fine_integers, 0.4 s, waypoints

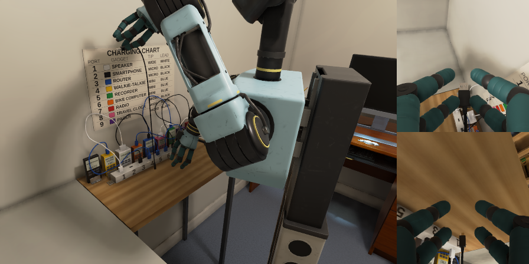R 343 -107 74, 34 23 -91, -56 83 0, 27, tips 19 -22 131, 19 22 131, -19 22 131, -19 -22 131. L 468 5 513, 60 50 -62, 74 -64 20, 17, tips 19 16 131, 19 -17 131, -19 -11 130, -19 16 131. Base. Camera 10 636 579, 29 -86 -42, -94 -34 5
34349,-10657,7374,-7969,26087,1689,2732,1857,-2172,13083,1857,2180,13115,-1857,2233,13145,-1857,-2195,13114,46775,543,51304,-23711,-12353,-12583,1687,1865,1627,13116,1857,-1680,13115,-1857,-1131,12962,-1857,1625,13088,0,0,0

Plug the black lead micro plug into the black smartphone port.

34373,-10753,7418,-7926,26172,1647,2746,1856,-2171,13086,1857,2171,13119,-1857,2240,13140,-1857,-2204,13109,46791,422,51275,-23713,-12355,-12581,1699,1865,1605,13125,1857,-1676,13158,-1557,-145,12564,-2357,712,12781,-5,0,9
